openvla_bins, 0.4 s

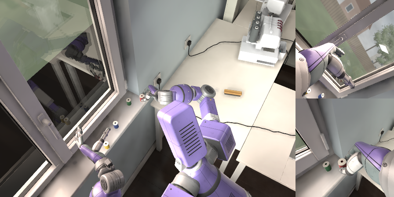R -27 -8 1595, -59 45 67, 5 -81 58, 13, tips 16 26 124, 15 63 126, 7 45 63, -10 42 56. L -215 125 1078, 8 -82 56, 99 1 -12, 96, tips 15 12 123, 21 -106 124, 4 -106 125, -13 -107 122. Camera 1557, -4 -59 -81

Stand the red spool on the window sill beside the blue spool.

77 171 101 126 105 96 0 127 127 128 128 128 128 128 128 128 128 129 128 128 128 128 128 128 128 255 128 128 128 128 128 128 128 128 128 128 128 128
